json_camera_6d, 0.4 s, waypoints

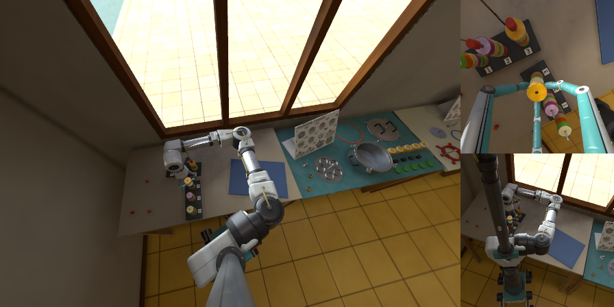R -269 174 977, 0 48 88, 63 68 -37, 38, tips 0 -26 199, 21 12 199, -22 13 199. Base. Camera 1094, 0 -48 -88
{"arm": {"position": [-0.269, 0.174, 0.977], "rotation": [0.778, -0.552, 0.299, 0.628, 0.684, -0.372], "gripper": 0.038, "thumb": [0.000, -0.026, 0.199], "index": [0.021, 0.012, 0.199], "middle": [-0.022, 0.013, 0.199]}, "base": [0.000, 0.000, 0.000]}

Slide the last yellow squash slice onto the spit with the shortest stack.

{"arm": {"position": [-0.269, 0.191, 1.008], "rotation": [0.778, -0.552, 0.300, 0.628, 0.684, -0.372], "gripper": 0.023, "thumb": [0.000, -0.020, 0.197], "index": [0.016, 0.009, 0.197], "middle": [-0.016, 0.008, 0.197]}, "base": [0.000, 0.000, 0.000]}
